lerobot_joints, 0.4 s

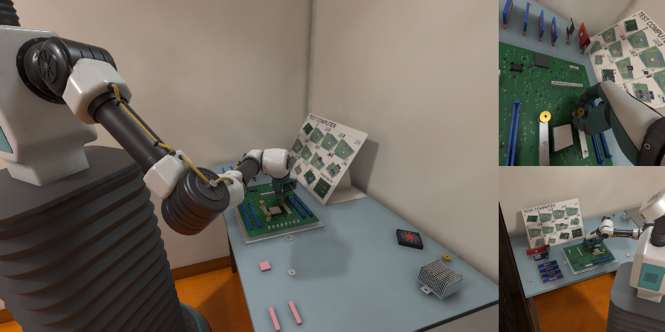R joints -11 47 100 44 -47 3, 414 -448 55, 3 0 -100, 100 9 3, 21, tips 15 29 124, 23 65 126, 6 65 125, -10 40 66, -22 40 59. Torso joints 424. Base. Camera -276 -680 510, 81 42 -41, 43 -90 -6
{"j1.pos": -10.9, "j2.pos": 47.1, "j3.pos": 99.9, "j4.pos": 43.9, "j5.pos": -47.1, "j6.pos": 2.7, "grip.pos": 22, "thumb_x.pos": 15.0, "thumb_y.pos": 28.9, "thumb_z.pos": 124.3, "index_x.pos": 23.5, "index_y.pos": 65.0, "index_z.pos": 125.6, "middle_x.pos": 6.0, "middle_y.pos": 64.7, "middle_z.pos": 125.1, "ring_x.pos": -9.7, "ring_y.pos": 40.3, "ring_z.pos": 66.1, "little_x.pos": -21.7, "little_y.pos": 39.5, "little_z.pos": 59.4, "t1.pos": 424.2, "forward.pos": 0.0, "left.pos": 0.0, "turn_left.pos": 0.0}

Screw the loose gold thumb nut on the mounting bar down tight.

{"j1.pos": 1.5, "j2.pos": 50.4, "j3.pos": 85.7, "j4.pos": 79.9, "j5.pos": -62.1, "j6.pos": -52.1, "grip.pos": 21, "thumb_x.pos": 14.8, "thumb_y.pos": 28.6, "thumb_z.pos": 124.4, "index_x.pos": 23.4, "index_y.pos": 64.9, "index_z.pos": 125.5, "middle_x.pos": 6.0, "middle_y.pos": 64.6, "middle_z.pos": 125.2, "ring_x.pos": -9.8, "ring_y.pos": 40.1, "ring_z.pos": 65.8, "little_x.pos": -21.3, "little_y.pos": 39.5, "little_z.pos": 58.8, "t1.pos": 424.1, "forward.pos": 0.0, "left.pos": 0.0, "turn_left.pos": 0.0}
